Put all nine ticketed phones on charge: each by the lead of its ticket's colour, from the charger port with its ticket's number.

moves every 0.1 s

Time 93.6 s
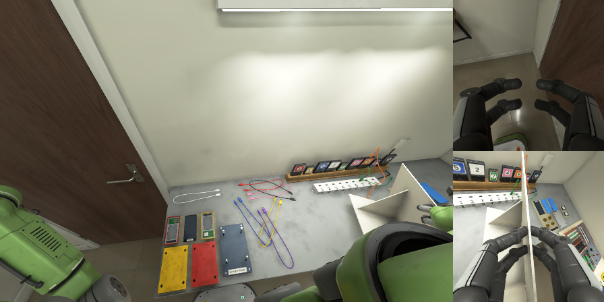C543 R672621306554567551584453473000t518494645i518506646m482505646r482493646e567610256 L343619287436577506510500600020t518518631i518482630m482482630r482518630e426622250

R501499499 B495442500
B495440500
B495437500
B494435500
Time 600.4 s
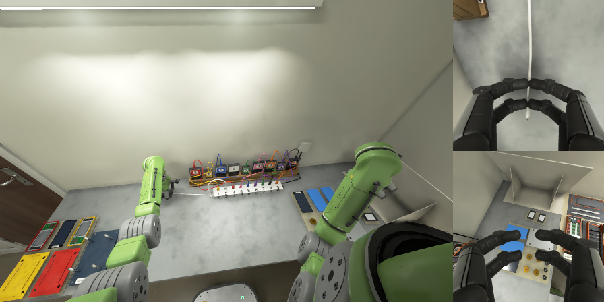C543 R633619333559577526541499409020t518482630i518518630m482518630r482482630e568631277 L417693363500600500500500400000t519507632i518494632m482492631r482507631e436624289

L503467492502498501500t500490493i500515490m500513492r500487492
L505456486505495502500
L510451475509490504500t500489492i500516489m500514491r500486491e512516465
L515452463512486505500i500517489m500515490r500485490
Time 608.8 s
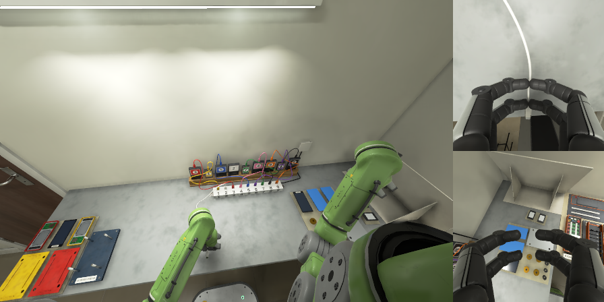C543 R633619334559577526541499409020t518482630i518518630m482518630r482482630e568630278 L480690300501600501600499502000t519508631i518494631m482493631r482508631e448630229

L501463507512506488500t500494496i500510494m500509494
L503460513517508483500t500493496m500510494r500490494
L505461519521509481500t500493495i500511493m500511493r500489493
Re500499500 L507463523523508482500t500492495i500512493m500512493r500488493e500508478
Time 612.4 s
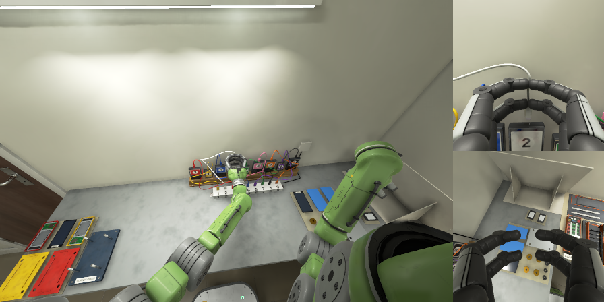C543 R633619333559577526541499409020t518482630i518518630m482518630r482482630e567630277 L511647393490484598599500510000t518506630i518494630m482493631r482508631e476629272

Lt501478480i500532469m500532469r500468469
Lt500478480m500533468r500467468
Lt500477480i500532468
Li500533468m500534467r500466467
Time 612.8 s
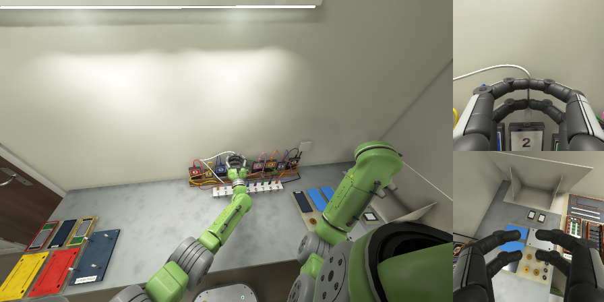C543 R633619333559577526541499409020t518482630i518518630m482518630r482482630e567630277 L511647393490484598599500510000t518506630i518494630m482493631r482508631e476629272

Lt500477478i500533466m500534466r500466466
hold
L498501499499499499500
L498503500
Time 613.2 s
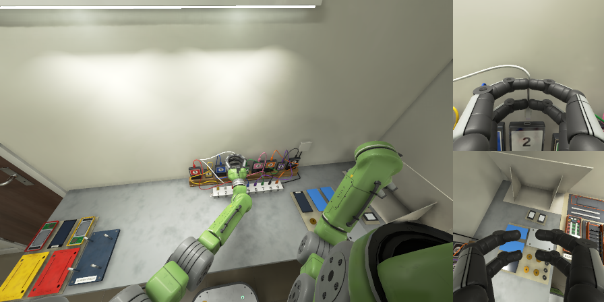C543 R633619333559577526541499409020t518482630i518518630m482518630r482482630e567630277 L510647394489485598599500511000t518506630i518494630m482493631r482508631e476629272

L499504500499499499500
L499503499i500534466
L499502499
L498503499
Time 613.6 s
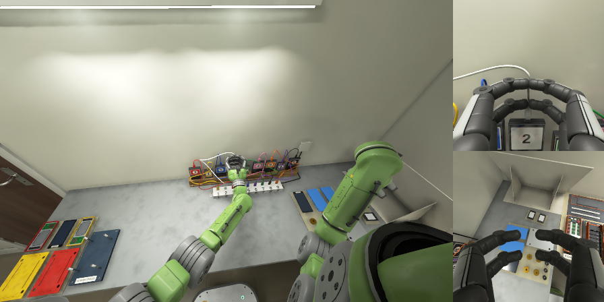C543 R633619333559577526541499409020t518482630i518518630m482518630r482482630e567630277 L510649394489486598599499511000t518506630i518494630m482493631r482508631e477628273

L498503499t500476478
L499503498
L499504498
L498506498i500534465r500465466
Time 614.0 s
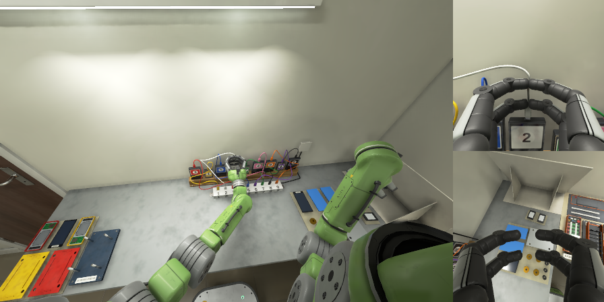C543 R633619334559577526541500409020t518482630i518518630m482518630r482482630e567630277 L510650394489485598599499511000t518506631i518494631m482493631r482508631e477628274

L498508498m500535466
L498510498
L498511498m500535465
L497511498r500465465
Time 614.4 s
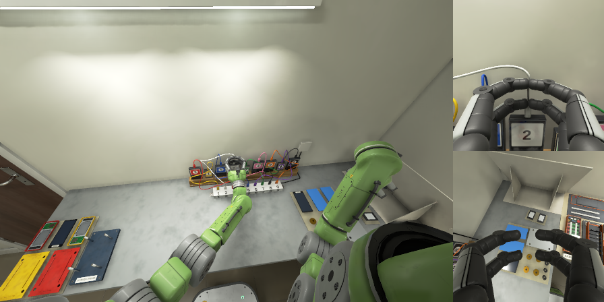C543 R633619334559577526541500409020t518482630i518518630m482518630r482482630e567630278 L510651394489485598599499511000t518506631i518494631m482493631r482508631e477629275

L497512497
L497514497
hold
hold
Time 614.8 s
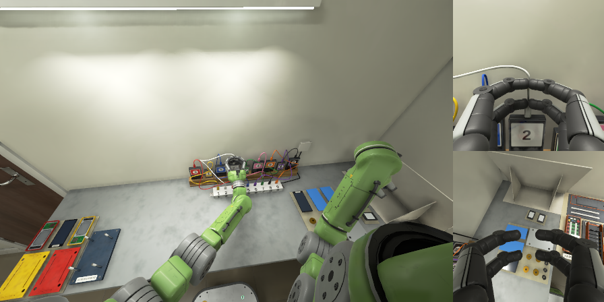C543 R633619334559576526541500409020t518482630i518518630m482518630r482482630e567630279 L510651395489484598599498511000t518506631i518494631m482493631r482508631e478629276

Lm500535464r500465464
hold
L497512498
L497509498
L498506498
L499502499
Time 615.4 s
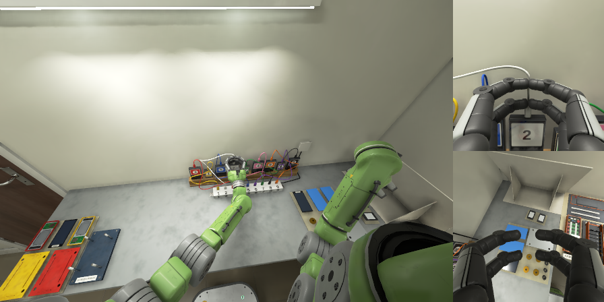C543 R633619334559577526541500409020t518482630i518518630m482518630r482482630e567630278 L510651395489485598599499511000t518506631i518494631m482493631r482508631e477629275

L499500499
L499498499
L499497498
L500497498500499500500
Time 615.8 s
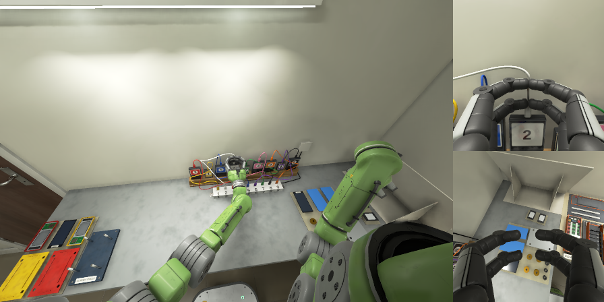C543 R633619334559577526541499409020t518482630i518518630m482518630r482482630e567630277 L510651394489486598599499511000t518506631i518494631m482493631r482508631e477629273

hold
L499497498
hold
hold
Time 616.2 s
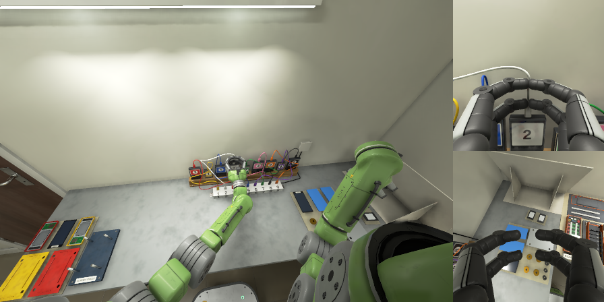C543 R633619333559577526541499409020t518482630i518518630m482518630r482482630e567630277 L510650394488486598599499512000t518506631i518494631m482493631r482508631e477629273

hold
L499500499
L499503499m500535465r500466465
Lt500483485i500527477m500527476r500473476
Lt500498494i500507492m500509491r500491491
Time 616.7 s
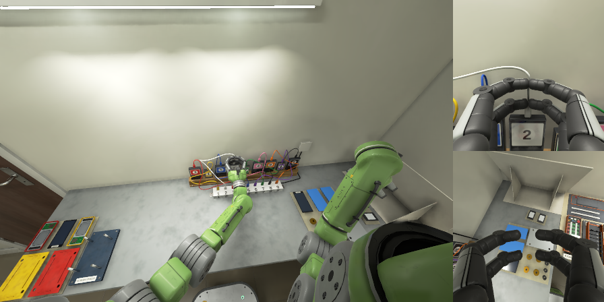C543 R633619333559577526541499409020t518482630i518518630m482518630r482482630e567630277 L510651394488486598599499512000t518506631i518494631m482493631r482508631e477628274

Lt500509499i500491499m500493498r500507498
Lt501510500i500488500m500490499r500510499
Lt501510502i500487502m500489501r500511501
Lt500504501i500494501m500493501r500507501
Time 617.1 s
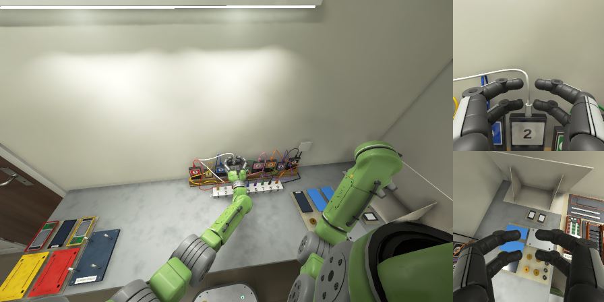C543 R633619334559577526541499409020t518482630i518518630m482518630r482482630e567630277 L510652394488486598599499512018t519517631i518483630m482483630r482517630e478628274

Lm500498501r500501501
L500498496t500499500i500501500m500501500
L501497488t500499500
L502496478m500501500
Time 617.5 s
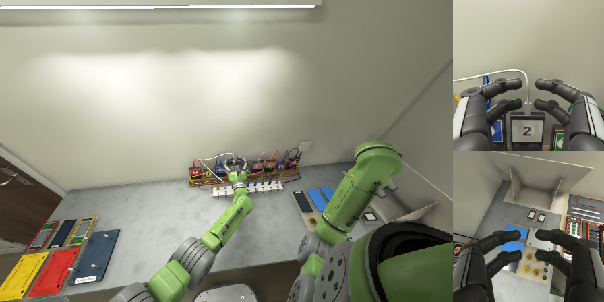C543 R633619333559577526541499409020t518482630i518518630m482518630r482482630e567630277 L510651391488486598599499512018t519517631i518483630m482483630r482517631e477629272

L503496466498496497500
L505495458495492493500
L506496457490487489500
L505499461484484485500
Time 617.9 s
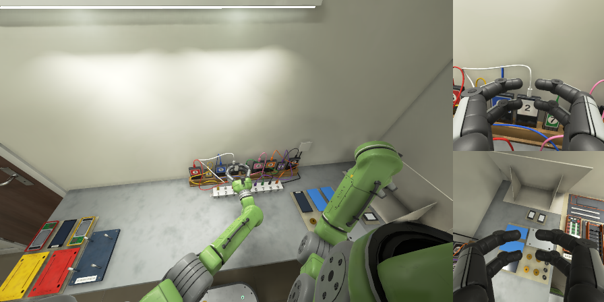C543 R633619334559577526541499409020t518482630i518518630m482518630r482482630e567630277 L513650376475498597596490525017t518517631i518484630m482483630r482517631e476630262

L502502470480484484500
L499505478477486484500
L498506482476488484500
L499506480475490483500
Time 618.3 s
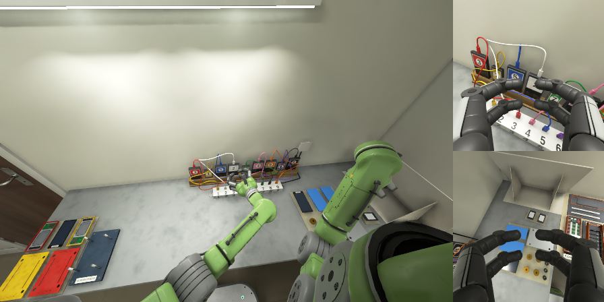C543 R633619334559577526541499409020t518482630i518518630m482518630r482482630e567630277 L512654366462535585586481547017t518517631i518484630m482483630r482517631e479624261

L503506472474493484500
L507507463473495485500
L509512454473496486500
L509515450474495490500
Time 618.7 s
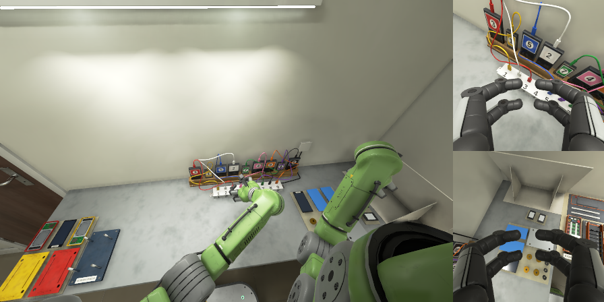C543 R633619334559577526541499409020t518482630i518518630m482518630r482482630e567630277 L515658353467567567580482558017t518517631i518484630m482483630r482517631e478618259

L507515457482494500500
L504512469491493509500
L502509482498494512500
L502504490501496510500
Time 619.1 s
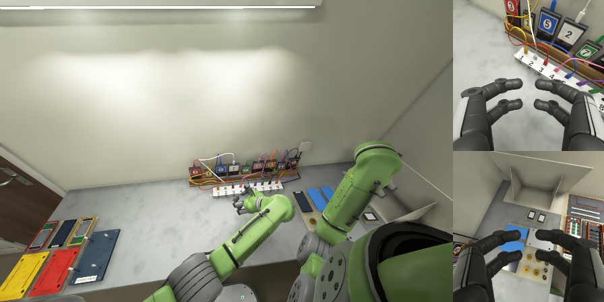C543 R633619334559577526541499409020t518482630i518518630m482518630r482482630e567630277 L517663339457574552575497566017t518517631i518484630m482483630r482517631e483615259

hold
L499500497501499502500
hold
hold
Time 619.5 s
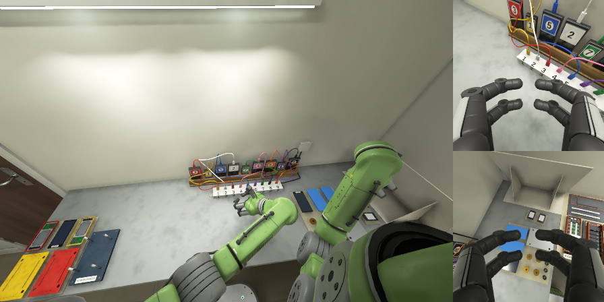C543 R633619334559577526541499409020t518482630i518518630m482518630r482482630e567630277 L517664338452571552574500567017t518517631i518484630m482483630r482517631e485614260

hold
hold
Rt500498503i500502503m500502503r500498503
Rt500487511i500514511m500514511r500486511
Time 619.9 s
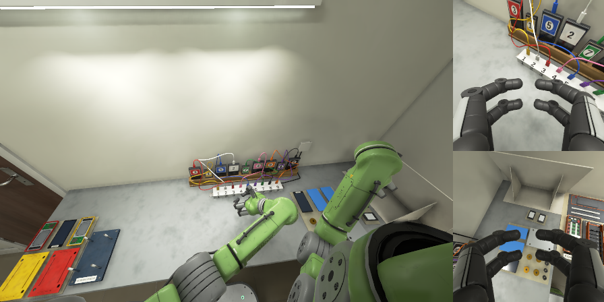C543 R633619334559577526541499409023t518480633i518520632m482519632r482481632e567630277 L517664338452571552574500567017t518517631i518484630m482483630r482517631e485614260

Rt500471516i500534517m500534517r500466517
Rt500456513i500543514m500543514r500457514
Rt500461505i500537505m500537505r500463505 L499499499
Rt500474499i500525499m500525499r500475499
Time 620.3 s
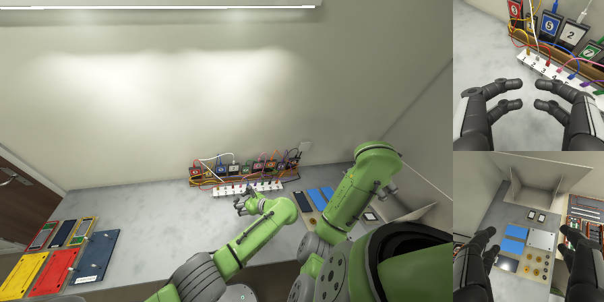C543 R633619334559577526541499409115t518434648i518565648m482565648r482435648e567630277 L517664338452571552574500567017t518517631i518484630m482483630r482517631e485614260

Rt500488498
hold
hold
R505496500499501498500t500511500i500494500m500494500r500505500 L489495498499498499500t500501500i500498500m500499500r500501500
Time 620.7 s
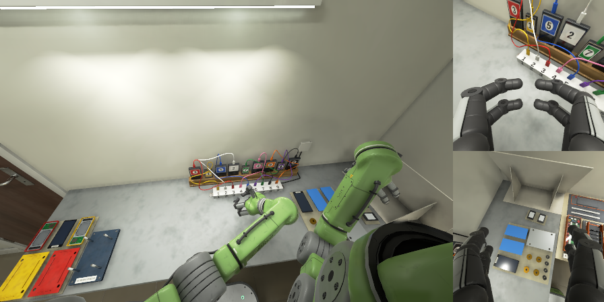C543 R633619334559577526541499409126t518426647i518574647m482574647r482426647e567630277 L517664338452571552574500568017t518517631i518484630m482483630r482517631e485614260

R511494501498502495500t500514500i500489500m500488500r500511500 L477489497499495499500
R514493502495505488500t500512500i500489500m500489500r500511500 L464482496499491499500t500501500e483492497
R515492503493507481500t500507499i500490499m500490499r500510499e494510510 L454476495500487500500m500499500e481487497
R516492504493508476500t500505500i500490500m500489500r500510500e496508507 L447469495502485501500e479489495
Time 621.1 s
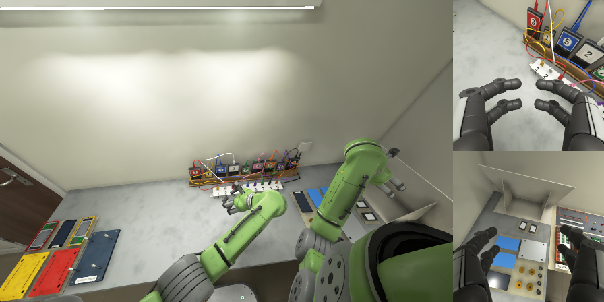C543 R640616335574565515532485406101t518442646i518559647m482559647r482441647e567631280 L502656336447572545564499577020t518518630i518482630m482482630r482518631e478611258

R517492504494507473500t500504500i500489500m500489500r500510500e493507502 L443466495504485502500e478499494
R518492504495505470500t500505500i500489500m500488500r500511500e491505496 L443463496506485502500e479507493
R518494503496502469500t500506500i500489500m500489500r500510500e491507492 L442464496507485503500e481512494
R519495503498498469500t500507500i500489500m500489500r500511500 L442464497508486503500
